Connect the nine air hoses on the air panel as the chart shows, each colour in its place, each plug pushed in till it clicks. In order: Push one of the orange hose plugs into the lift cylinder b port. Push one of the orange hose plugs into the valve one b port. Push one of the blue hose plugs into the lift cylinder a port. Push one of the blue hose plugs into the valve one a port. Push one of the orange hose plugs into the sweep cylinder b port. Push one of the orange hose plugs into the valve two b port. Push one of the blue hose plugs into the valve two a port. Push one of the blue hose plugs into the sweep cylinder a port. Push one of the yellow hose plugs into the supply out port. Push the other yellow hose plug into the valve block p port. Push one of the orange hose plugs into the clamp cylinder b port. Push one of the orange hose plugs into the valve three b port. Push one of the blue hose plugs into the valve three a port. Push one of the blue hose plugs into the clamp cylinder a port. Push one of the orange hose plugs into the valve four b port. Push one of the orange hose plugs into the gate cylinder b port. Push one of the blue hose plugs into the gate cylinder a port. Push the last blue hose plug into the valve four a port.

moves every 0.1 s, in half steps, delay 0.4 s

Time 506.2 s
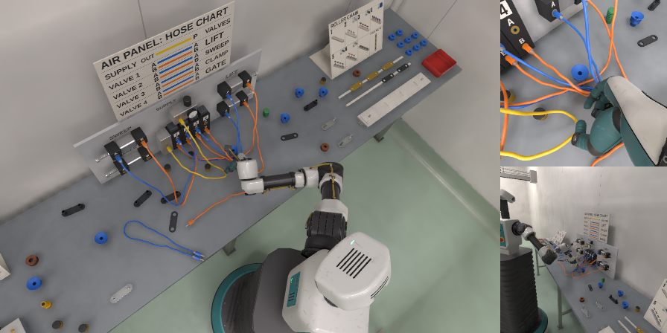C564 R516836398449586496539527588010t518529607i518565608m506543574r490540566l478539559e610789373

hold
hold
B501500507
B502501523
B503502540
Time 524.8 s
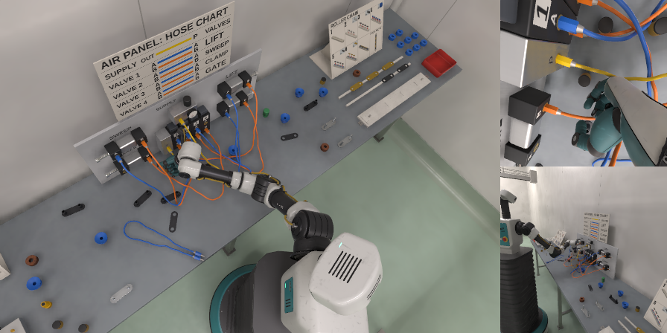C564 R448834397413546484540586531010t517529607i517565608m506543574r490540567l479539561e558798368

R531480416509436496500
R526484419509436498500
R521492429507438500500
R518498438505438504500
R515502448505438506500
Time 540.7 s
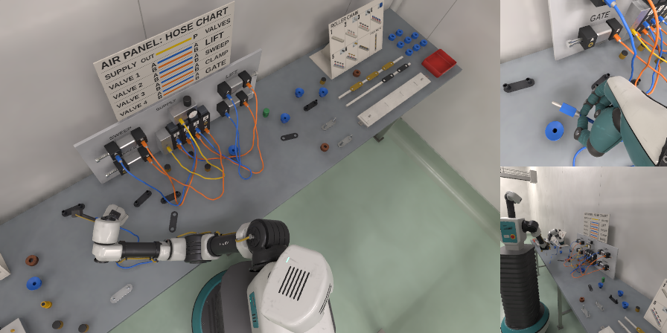C564 R407825343462592496539520590000t518536606i519551609m507545563r490543556l478542551e491804313

R544536594518540495500t500507497
R533524578513530495500t500508497i502490493
R524518564510522497500t500507497i502491494
R511508539506512499500
Rt500506497i501492494
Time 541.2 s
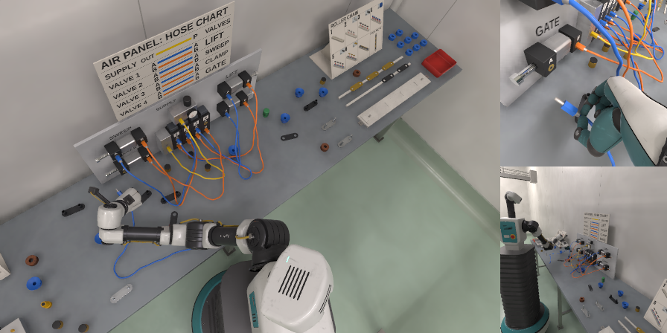C564 R418839371471592525572504569000t518536606i519551609m507545563r490543556l478542551e491802324

hold
hold
Rt499506498i498494495
hold
R504496498
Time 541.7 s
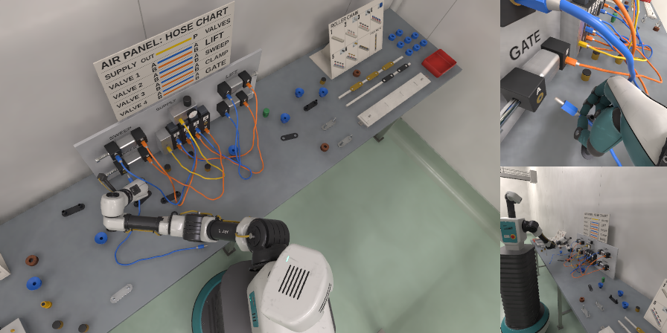C564 R420842380475591532579500561000t519536606i523551609m507545563r490543556l478542551e489800327

hold
Rt499506497
hold
hold
R504496498
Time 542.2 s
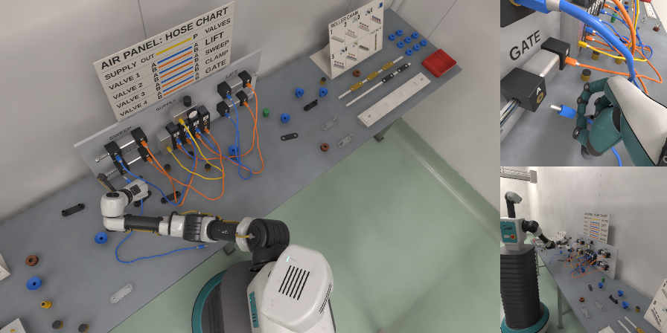C564 R420842380475591532579500561000t520536606i524550609m507545563r490543556l478542551e489800327

Rt498504498i496495496
R504500503m500499502r500499501l501499501
R503506510i497495496m500499503r500499502l501499502
R504512516m500499503r500499503
R504514521t500505498i501494495r500500501
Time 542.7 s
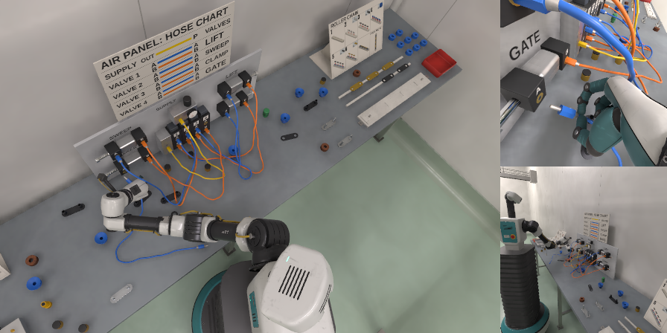C564 R421842380475591532579500562000t520536606i524550609m507545563r490543556l478542551e490800327

R506516520t501506498i502493495
R505514518m500501499r500500499l500500499
R503510514i502492495m500501498r500501498
R497504513t499504498i498495496r500500499
R495500512m500500501
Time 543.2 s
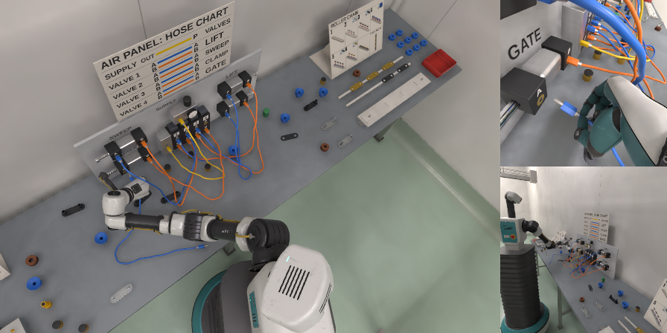C564 R421845384475592532579500561000t518536606i519551609m507544566r490542558l479541553e489799328

R494498510m500499502r500499501l500500501
R496496509t500505498i501493495r500500501
R495494507t500504498i500494496
R496494506r500500501
Rm500500501r500500501l501499501
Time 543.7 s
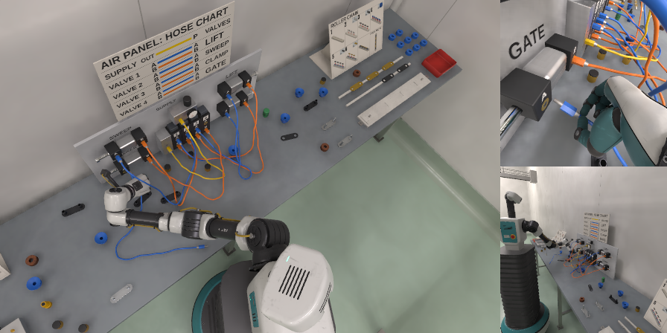C564 R420848388475592532579500561000t518536606i520551609m507545565r490542557l478541552e487797329

Rm500500502r500499502l501499502
R502494499
hold
R504494498
R508496494r500500499l500500499
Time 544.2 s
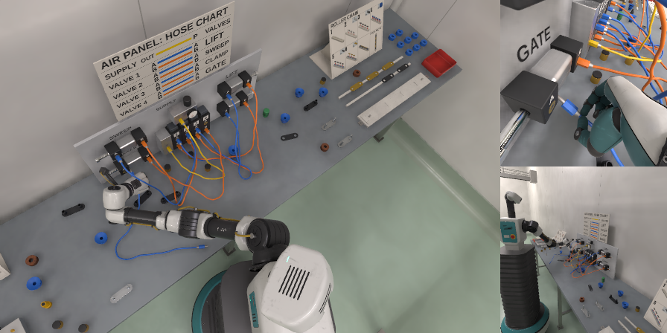C564 R419848389475591532579500561000t518535606i519551609m507544566r490542559l478540553e486796329

R512496487
R514498484
R514496484m500500499
R510496488t500505498l500501500
Ri501493496m500500498r500501499l500501499
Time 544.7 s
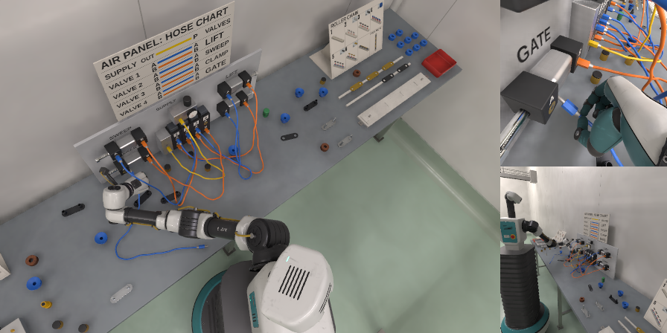C564 R420847388475591532579500561000t518535606i519551609m507544568r490541560l479540554e487797329

Rt501506497i502493495m500501498r500501498
Rt501507497m500501498l500501498
Rm500501498r500501498
Rt500504498i499495496
Rm500499501r500500501l501500501
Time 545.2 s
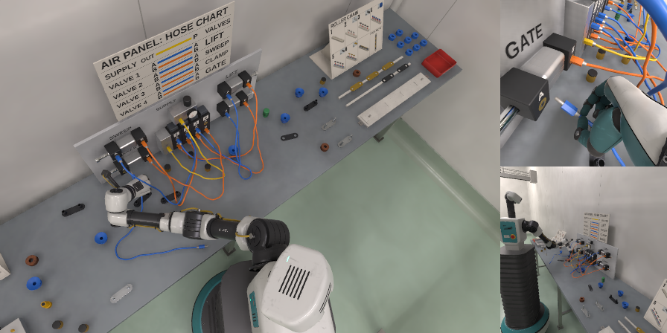C564 R421847386475591532579500561000t518535606i519551609m507544566r490542559l478541553e489799329

Rl501499501
Rm500499502l501499502
hold
Rt500505498i501494496
R501492497t500506498m500500499l500500499
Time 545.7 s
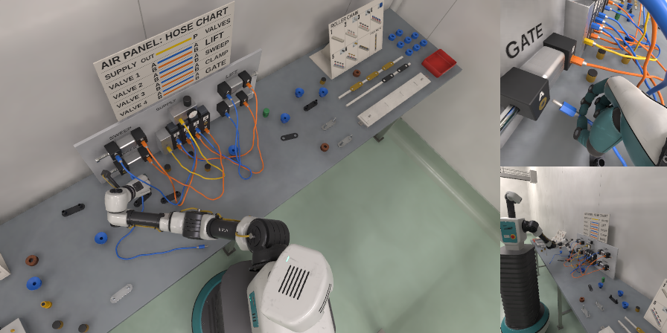C564 R421847386475591532579500562000t518535606i520551609m507544565r490542558l479541553e489799329

R498488496r499500499
R495484494t500504498i499495496
R494484492t499504498m500500501r499500500
R494482492r500500501l500500501
R494480492
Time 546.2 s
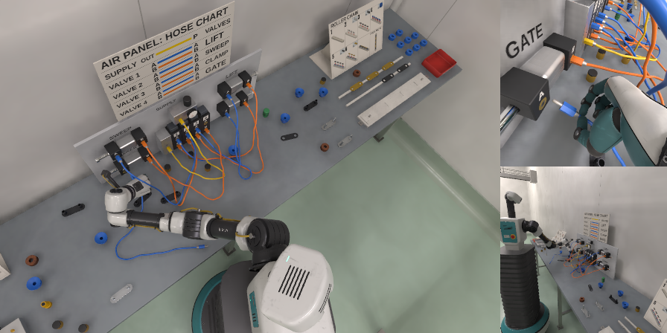C564 R421847386475592532579500561000t519536606i522551609m507544566r490542559l479541553e489798329

R491478491
R490476489m500500501
R491478491
R492480493t500505498i500494496
R493486499m500500499
